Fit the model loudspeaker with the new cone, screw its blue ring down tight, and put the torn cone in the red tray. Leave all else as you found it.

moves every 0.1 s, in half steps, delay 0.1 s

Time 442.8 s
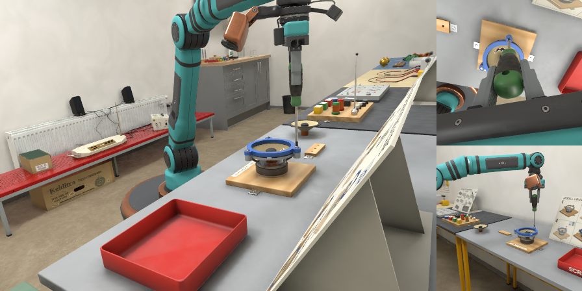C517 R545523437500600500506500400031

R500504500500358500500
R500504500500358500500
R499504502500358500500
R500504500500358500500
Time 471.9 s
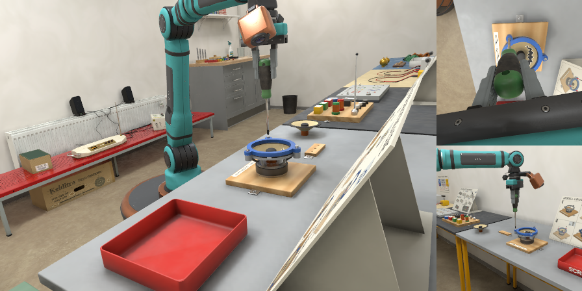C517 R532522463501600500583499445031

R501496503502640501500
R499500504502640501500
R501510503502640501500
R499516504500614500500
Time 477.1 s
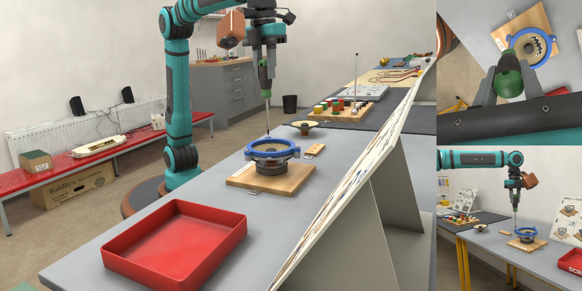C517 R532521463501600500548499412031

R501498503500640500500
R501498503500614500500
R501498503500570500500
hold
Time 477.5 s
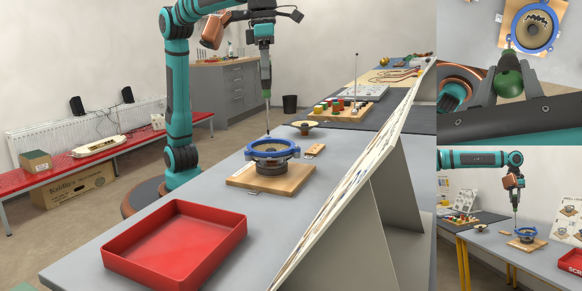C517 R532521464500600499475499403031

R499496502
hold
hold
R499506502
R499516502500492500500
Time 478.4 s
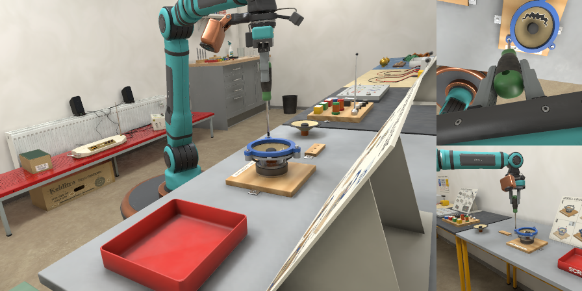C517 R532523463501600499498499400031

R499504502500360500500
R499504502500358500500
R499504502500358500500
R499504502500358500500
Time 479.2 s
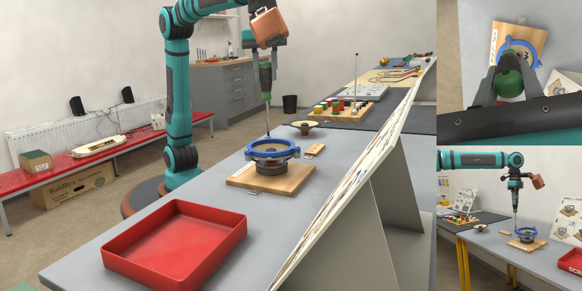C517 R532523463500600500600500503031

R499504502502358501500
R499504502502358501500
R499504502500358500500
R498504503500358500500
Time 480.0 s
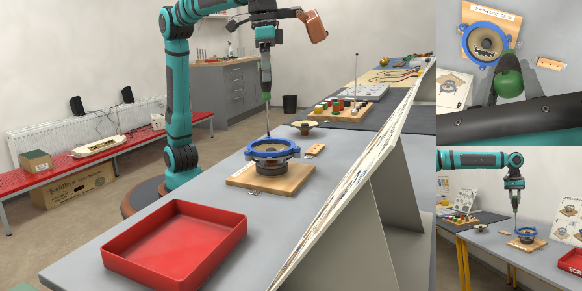C517 R533523464501600500491501600031

R498504503502358501500
R498504503500358500500
R499504502500358500500
R499502502501370503500
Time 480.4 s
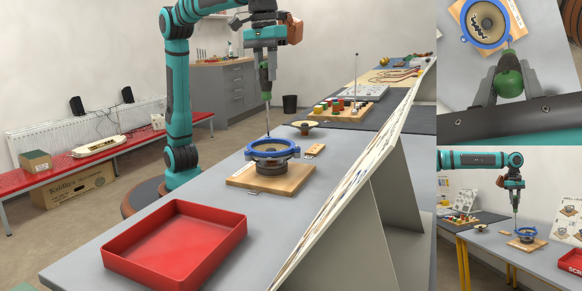C517 R532523464501600500421501562031

R499492502501410503500
R499486502501468503500
R499484502500540500500
R499488502500596500500
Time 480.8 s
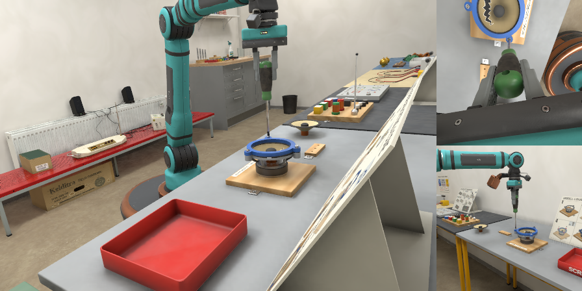C517 R532522464500600500402500521031

R500494500500628500500
R500496500500638500500
R500496500498640499500
R499496502498640499500
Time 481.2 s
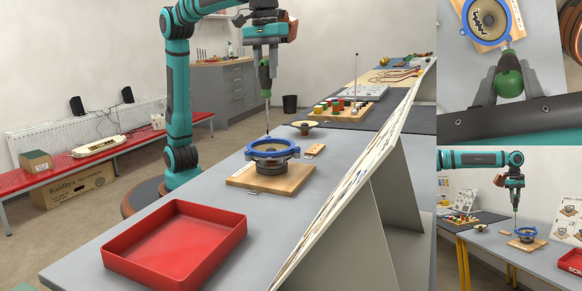C517 R532521463499600501439499579031

R499496502498640499500
R499498502498640499500
R499498502498640499500
R499498502500640500500
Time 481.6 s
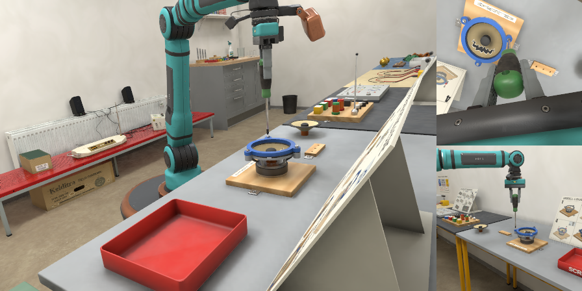C517 R532521463500600501516499599031

R499496502500640500500
R497496501499640502500
R497496501499640502500
R499496502499640502500
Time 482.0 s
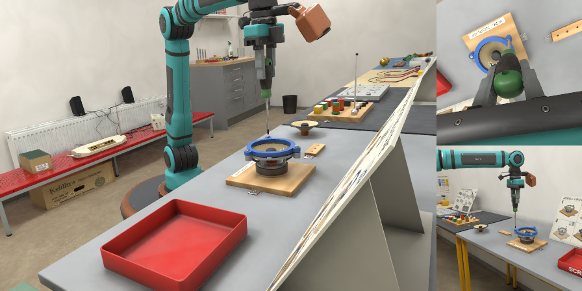C517 R532521463500600501583499556031

R499498502499640502500
R499498502499640502500
R498498503499640502500
R498496503500640500500
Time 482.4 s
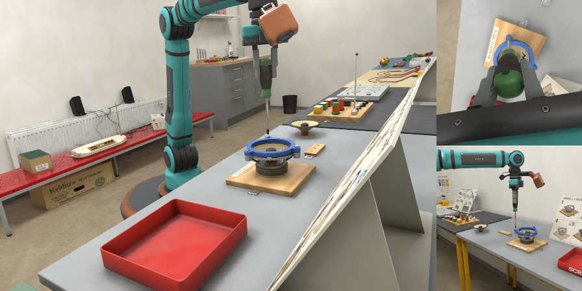C517 R532521463500600500598500478031

R498496503500640500500
R498496503500640500500
R499498504500640500500
R499502504502640501500
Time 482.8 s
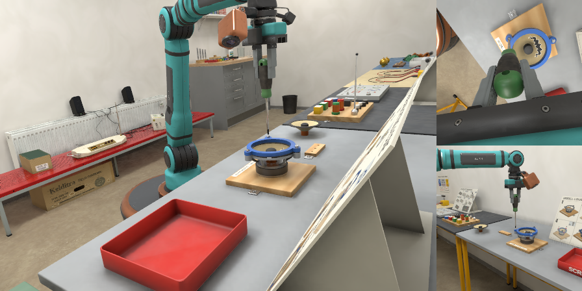C517 R532521463500600500551500414031

R499510504502640501500
R499514502502600501500
R499512502500514500500
R499506502502430501500
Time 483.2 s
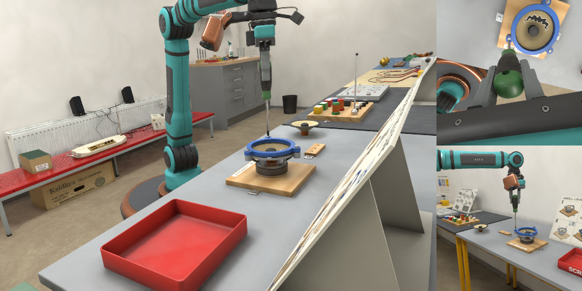C517 R532523463500600500482500402031

R500504500502378501500
R500504500502362501500
R499504502500358500500
R499504502500358500500
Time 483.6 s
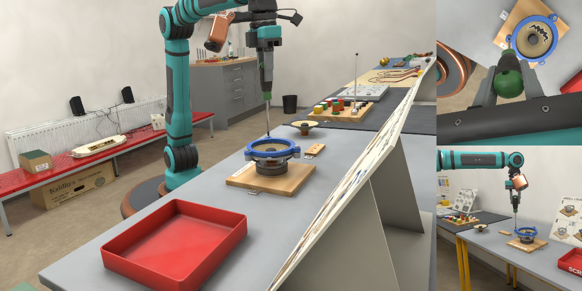C517 R532523463500600500544500410031

R499504502500358500500
R499504502500358500500
R499504502500356500500
R501504503500356500500
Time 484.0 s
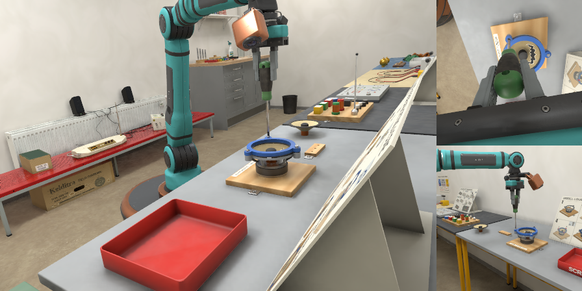C517 R532523463500600500592500461031

R501504503502358501500
R501504503502358501500
R499504502502358501500
R498504503500358500500
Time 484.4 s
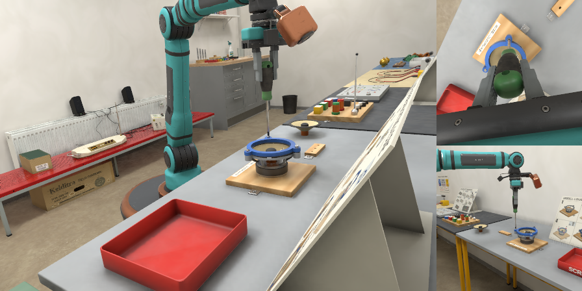C517 R533523463500600500587500549031

R498504503500358500500
R498504503502358501500
R499504502502356501500
R499504502502356501500
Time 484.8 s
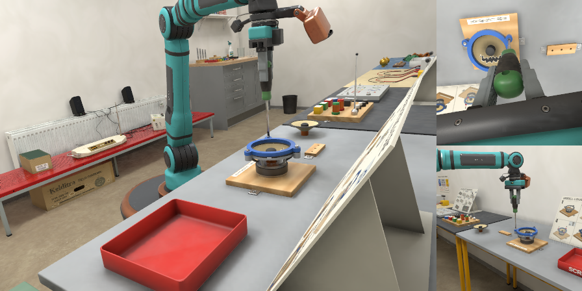C517 R533523463501600499524500597031

R499504502502358501500
R498504503502358501500
R498504503502358501500
R498504503500356500500
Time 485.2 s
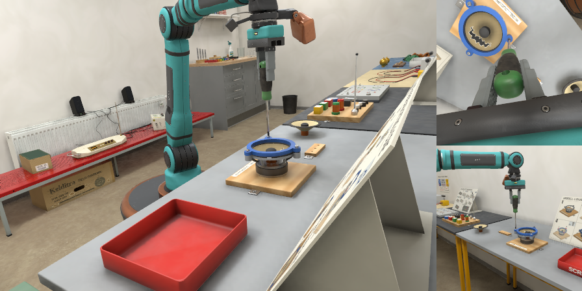C517 R533523464500600500446500584031

R496504502500356500500
R499504502501384503500
R499504502501428503500
hold
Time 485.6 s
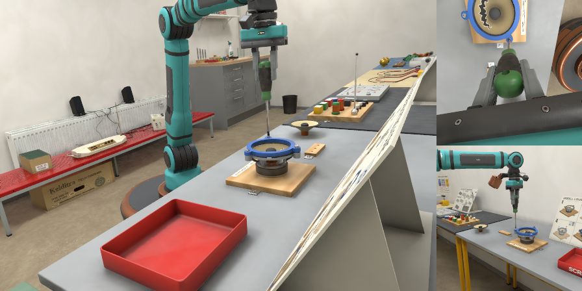C517 R532523464501600500403501524031

hold
hold
hold
R497494501
R497486501500506500500
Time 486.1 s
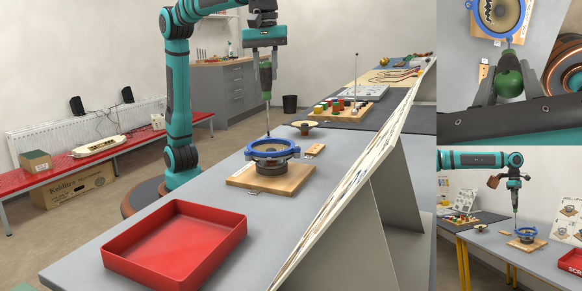C517 R532523464500600500402500517031

R499484502500544500500
R499486502500590500500
R501492503500624500500
R500496500500636500500
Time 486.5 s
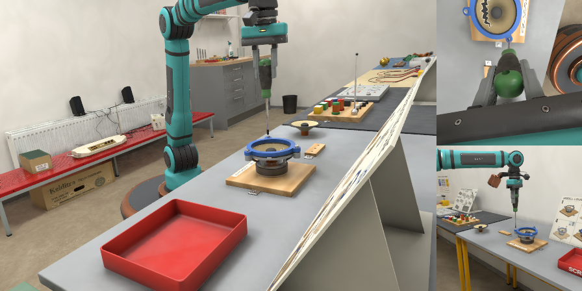C517 R532521464500600500411500546031

R500496500498638499500
R500496500498640499500
R500498500498640499500
R499498502498640499500
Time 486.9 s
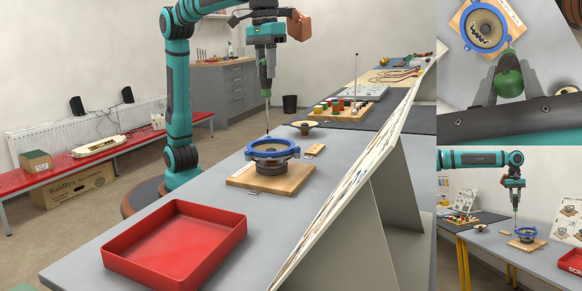C517 R533521463500600500472500596031

R499498502500640500500
R499496502500640500500
R497496501500640500500
R497498501497640501500
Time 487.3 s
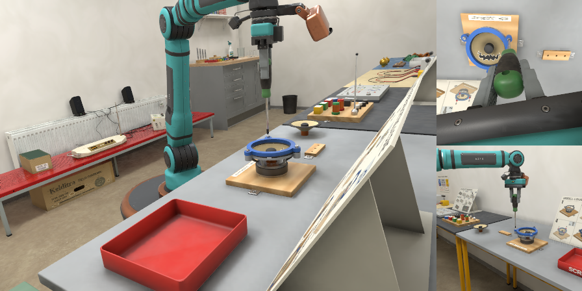C517 R532521463500600501550499586031

R497498501497640501500
R499498502499640502500
R499496502500640500500
R498496503500640500500
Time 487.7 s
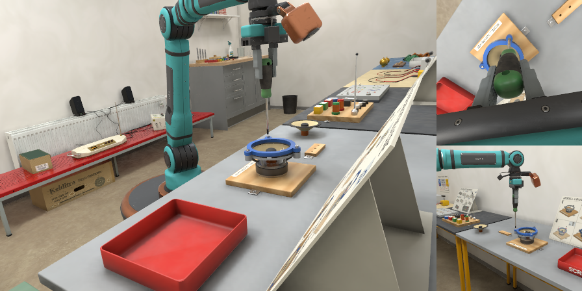C517 R532521463500600500597500523031

R498496503500640500500
R498496503499640502500
R498498503501640503500
R498498503502640501500
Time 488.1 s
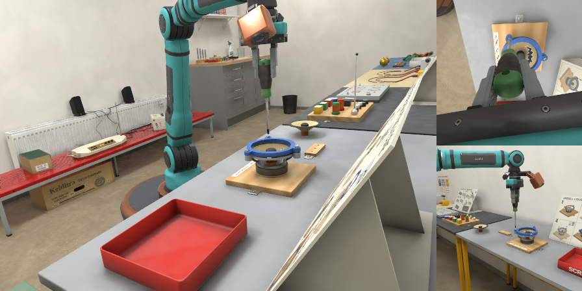C517 R532521463501600500589499453031

R499498504500640500500
R501500503500640500500
R501508503500640500500
R501514503502614501500
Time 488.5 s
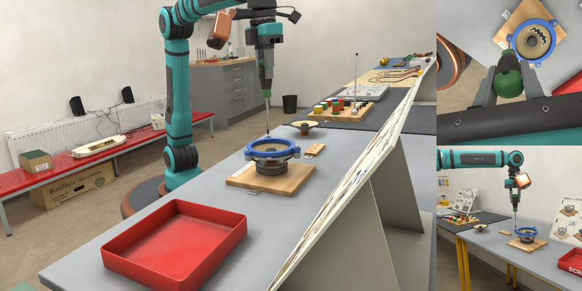C517 R532521463500600500517499401031

R499512502502532501500
R499506502502446501500
R497504501500386500500
R499504502500364500500
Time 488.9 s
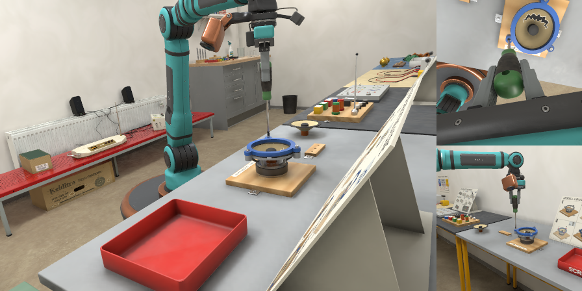C517 R532523463500600500502500400031

R499504502500358500500
R499504502500358500500
R499504502502358501500
R499504502500358500500
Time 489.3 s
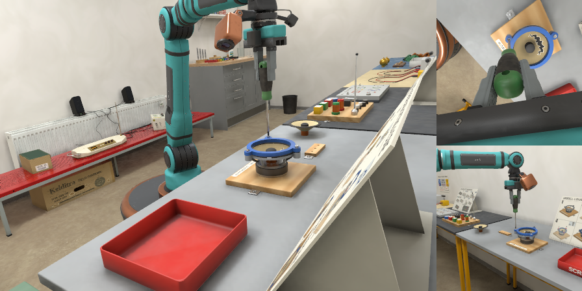C517 R532523463500600500573499432031

R501504503500356500500
R501504503500356500500
R501504503502356501500
R499504502502358501500
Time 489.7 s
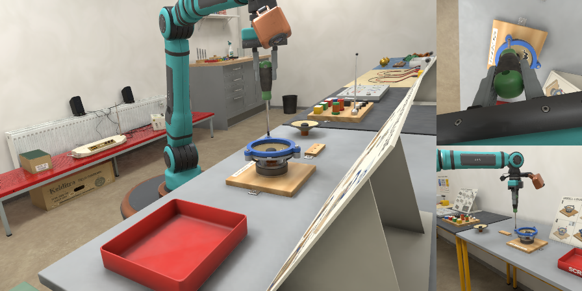C517 R532523463500600499600500497031

R499504502502358501500
R499504502502358501500
R498504503500358500500
R498504503502358501500
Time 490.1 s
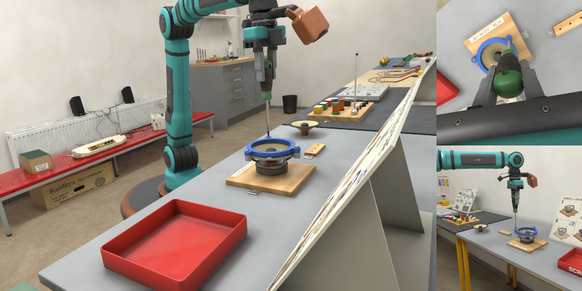C517 R533523463500600500563500577031

R498504503500358500500
R499504502502356501500
R499504502502356501500
R499504502501358503500
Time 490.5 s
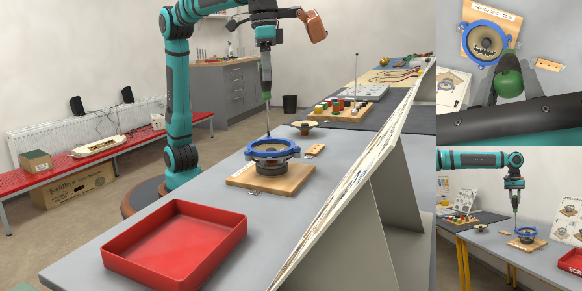C517 R533523464501600500487500599031

R498504503500358500500
R498504503500358500500
R496504502500356500500
R499500502501376503500
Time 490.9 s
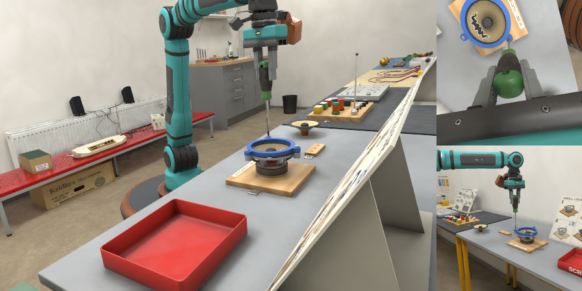C517 R532523464501600500425501567031

R499490502501418503500
R499486502501482503500
R499484502500552500500
R499488502500604500500
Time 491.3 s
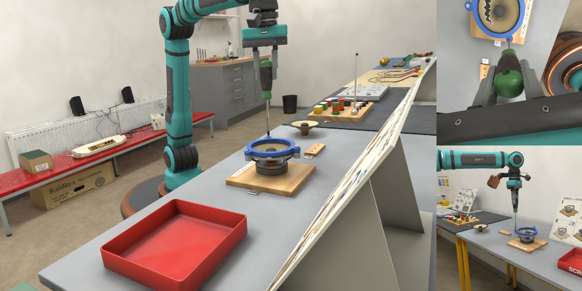C517 R532522464500600500403500523031

R500494500498630499500
R500496500500638500500
R500496500498640499500
R499496502498640499500
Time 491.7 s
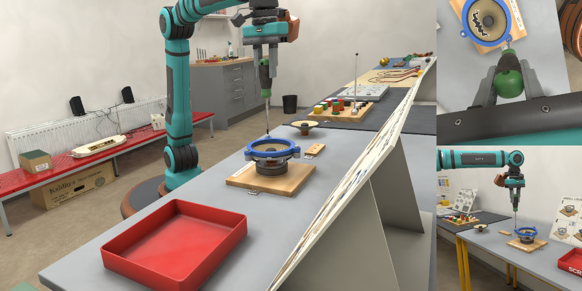C517 R532521463500600500442499582031

R499498502498640499500
R499498502498640499500
R500498500500640500500
R500496500500640500500
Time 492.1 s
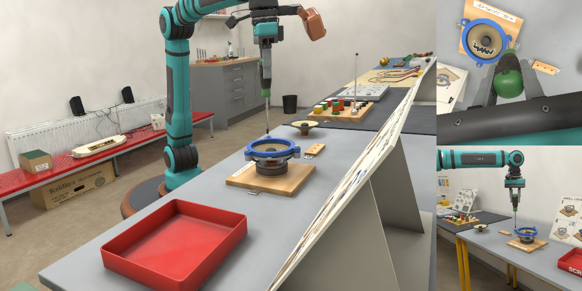C517 R532521463500600500520500598031

R497496501500640500500
R497496501497640501500
R496498502499640502500
R498498503499640502500
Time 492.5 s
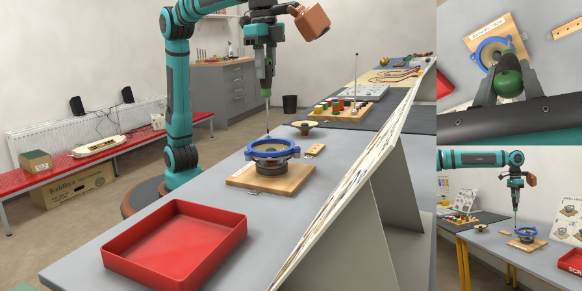C517 R532521463500600500585500553031

R498498503500640500500
R499496502499640502500
R499496502499640502500
R499496502499640502500
